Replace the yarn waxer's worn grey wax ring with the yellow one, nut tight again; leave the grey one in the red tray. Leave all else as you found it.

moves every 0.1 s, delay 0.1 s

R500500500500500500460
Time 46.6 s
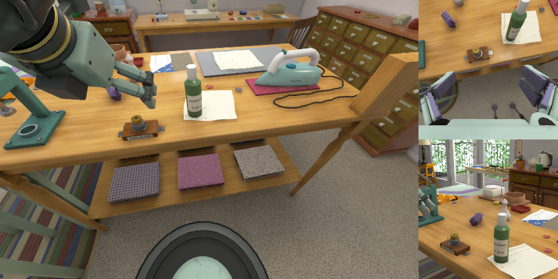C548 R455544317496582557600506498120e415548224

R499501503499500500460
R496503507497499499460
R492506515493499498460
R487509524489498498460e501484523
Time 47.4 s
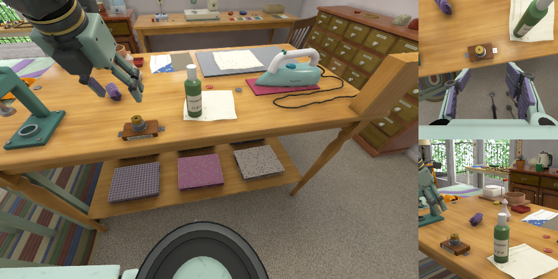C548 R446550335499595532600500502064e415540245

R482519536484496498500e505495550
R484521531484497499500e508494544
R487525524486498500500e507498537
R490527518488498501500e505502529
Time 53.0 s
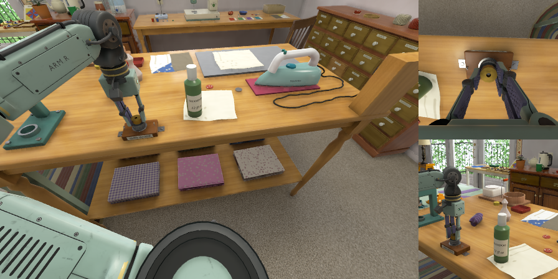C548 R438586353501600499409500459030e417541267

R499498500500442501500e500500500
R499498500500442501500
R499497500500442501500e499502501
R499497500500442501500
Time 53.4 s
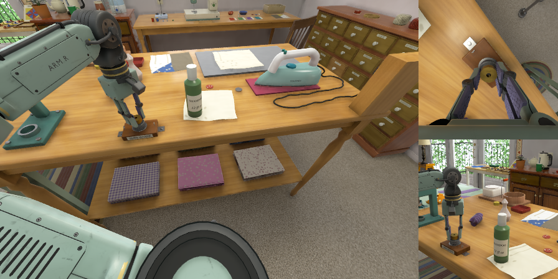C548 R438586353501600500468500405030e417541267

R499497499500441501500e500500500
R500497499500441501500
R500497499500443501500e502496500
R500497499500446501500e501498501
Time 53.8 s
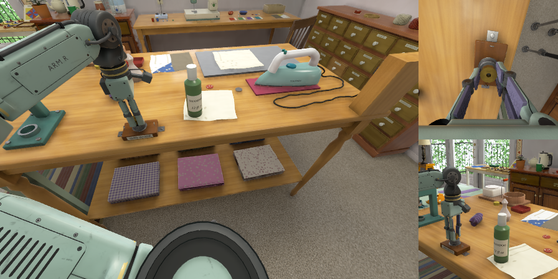C548 R438586353500600500549500413030e417540266

R500497499500465501500
R500497499500485500500
hold
hold
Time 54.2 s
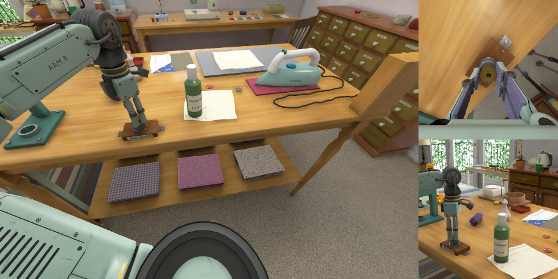C548 R438586353500600500574500433031e417540266

R500498499500502500512
R500499499500508500500
R500499499500526500500
R500501500499545500500e496513506
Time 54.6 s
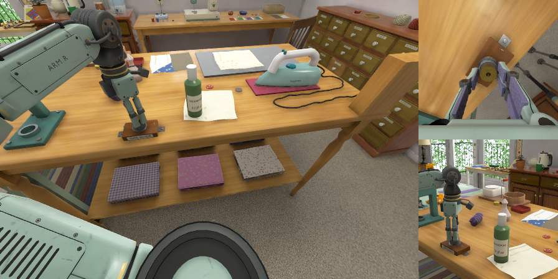C548 R438586353500600500563500422043e416542267

R500501500499556500500
R501500500500558500500e495516506
R500501500500558500500
R500501500500558500500e497511504
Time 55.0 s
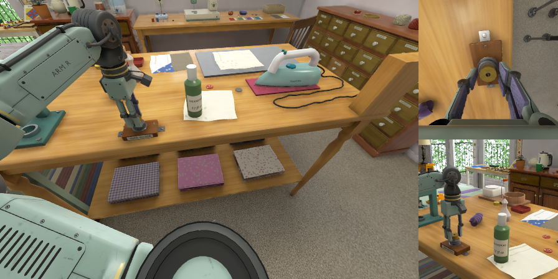C548 R438586353500600500486500401043e414549269

R500501500500559500500e500501500
R500500500500559500500e501499502
R500499500499558500500e502495500
R500500500499558499500e501498501
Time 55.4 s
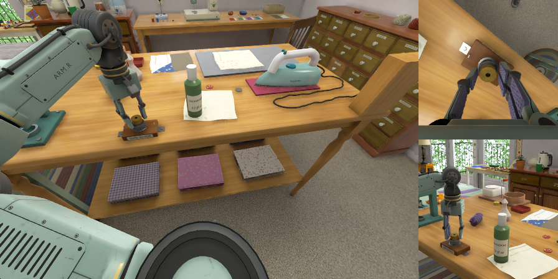C548 R438586353500600500417500445043e414549270

R500500500500557499500e499503501
R500500500500558500500e500500500
R500500500500558500500e500501501
R500500500500558500500e501497499
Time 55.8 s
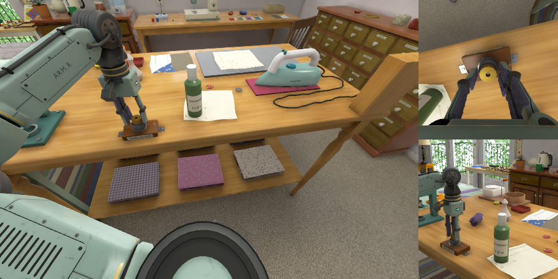C548 R438586353500600500403500524043e414549270

R500500500500559500500e500499500
R500500500500558500500e499503501
R500500500500558500500e500499500
R500500500499559500500e500502501
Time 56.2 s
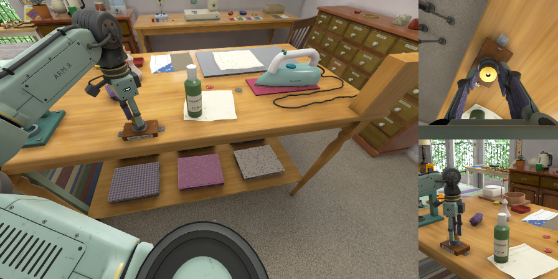C548 R438586353500600500452500588043e414550270

R500499500499559500500e501498500
R500500500500559499500e500500500
R500500500500558499500e499501499
R500500500500559500500e500499499
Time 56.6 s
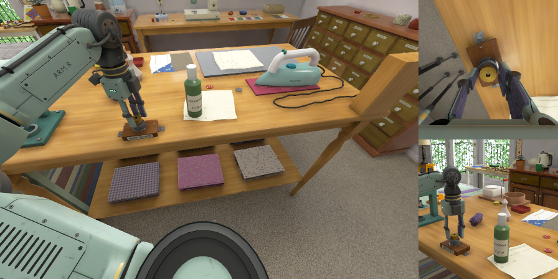C548 R438586353500600500533500594043e414550270

R500500500500559500500e500501501
R500500500500559500500e500500499
R500500500500558499500e500500500
R500500500500554500500e499503501
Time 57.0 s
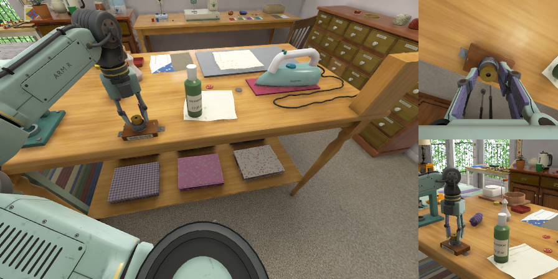C548 R438586353500600500592500538043e414549270

R500500500500535500500
R500500500500515500500
R500500500
hold
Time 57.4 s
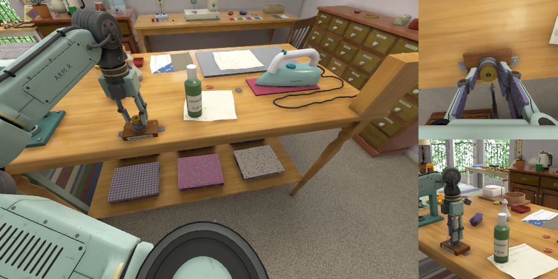C548 R438586353500600500600500507043e414551270

R500500500500499500460
R500500500500498500460
R500500500500493500460
R500500500500474500461e502492497
R501500500500454500500
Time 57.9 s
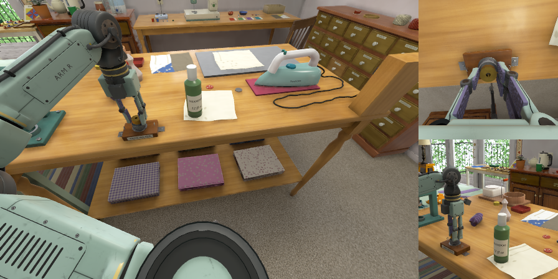C548 R438586353500600500599500516032e414550270

R501500500500444501500e505483494
R501500500500442500500e506481494
R500500500500442500500
R500500500500442500500e506482495
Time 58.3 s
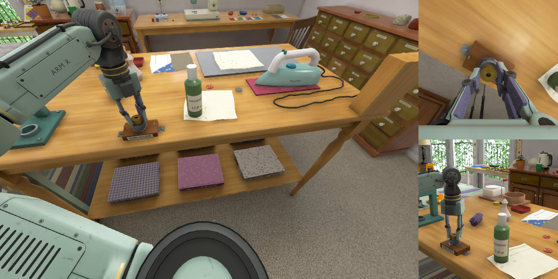C548 R438586353500600500559500581031e416543268

R500500500500442501500e503492498
R500500501500442501500
R500500501501441500500e499503501
R500500501501443500500
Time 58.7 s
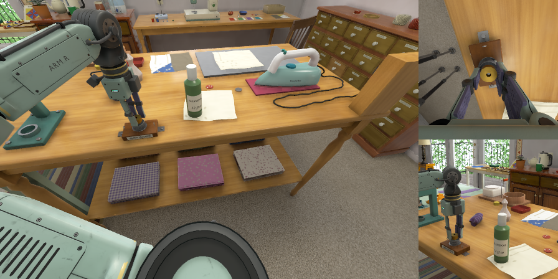C548 R438586353500600499479501598031e417540267

R500500501501442501500e500500500
R500500501500441501500
R500500501501441501500e499502500
R499500500501442501500
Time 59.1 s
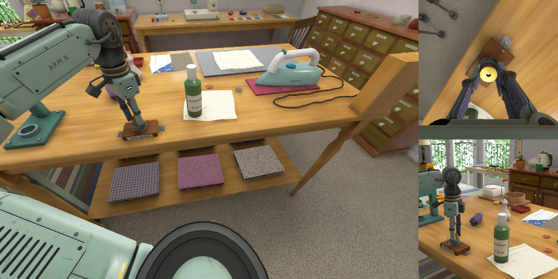C548 R438586353500600499413500550031e417540267

R499500500501442501500e499502500
R499500500500441501500
R499499500500441501500e501497500
R499499500500443501500e500500500
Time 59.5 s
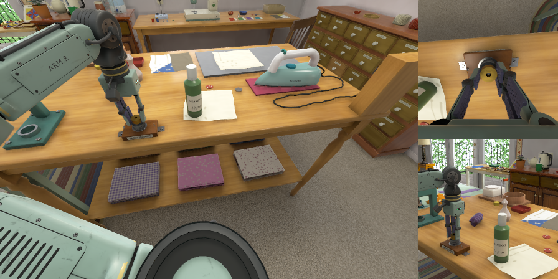C548 R438586353500600500405500469031e417540267

R499499500500442501500
R499498500500441501500e500501501
R499498499500442501500
R500497499500441501500e499502501
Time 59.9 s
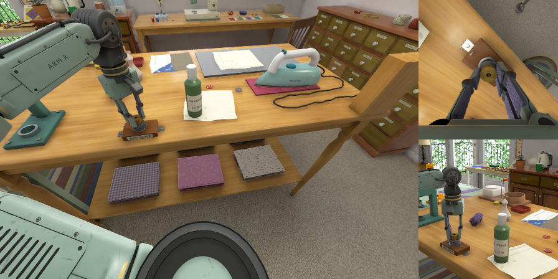C548 R438586353500600500459500409031e417540267

R500497499500441501500
R500497499500442500500e500501501
R500497499500441500500
R500497499500446500500
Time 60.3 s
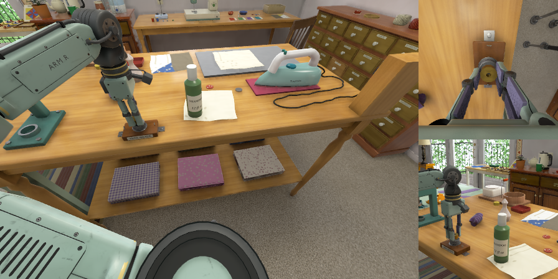C548 R438586353500600500540500408031e417540267

R500497499500465500500
hold
hold
R500497499500500501500
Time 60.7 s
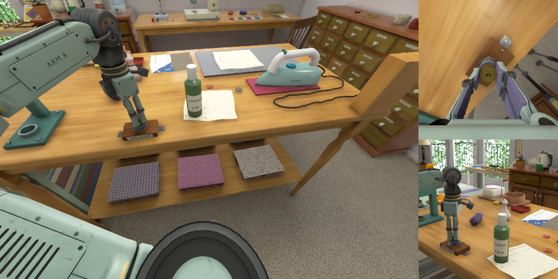C548 R438586353500600500574500432031e418538266

hold
R500498499500500500500
R500498499500500500511
R500499499500502500500
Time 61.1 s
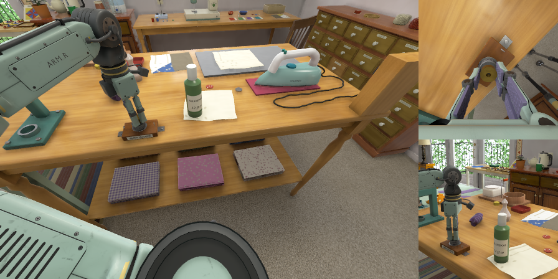C548 R438586353500600500574500433031e418538266

R500501500500507500500
R500503500500526500500
R501501500500545500500e494514504
R501500500500555500500
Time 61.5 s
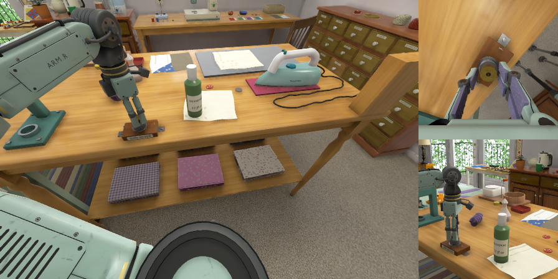C548 R438586353500600500555500417042e417541267

R500500500499558500500e495516506
R500501501499559500500
R500500501500559500500e496516506
R500500500500558500500e497510503
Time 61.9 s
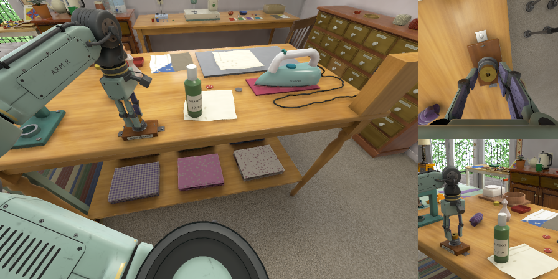C548 R438586353500600500475500403042e415548269

R500500499499557500500e500500500
R500500500499559500500e500501501
R500500500500558500500e500500500
R500500500500558499500e500499500
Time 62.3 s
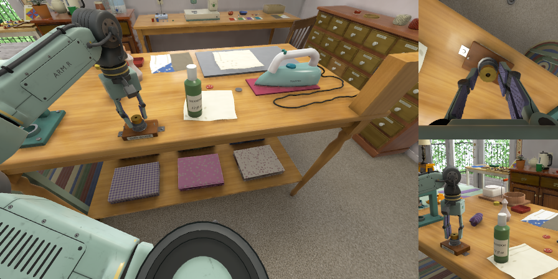C548 R438586353500600500412500453042e414549270

R500500500499558500500e500500500
R500500500499558500500e501497500
R500500500500559500500e500502501
R500500500500559500500e500500499
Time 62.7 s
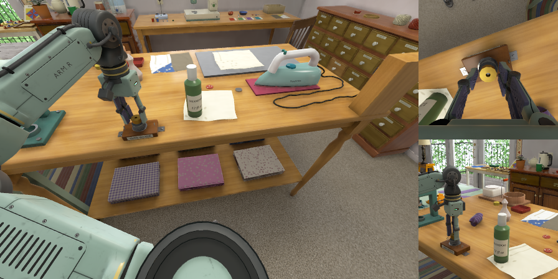C548 R438586353500600499406500534042e414549270

R500500500500558500500e500499500
R500500500500558500500e500499500
R500500500500558500500e501497500
R500500500499559500500e500502501
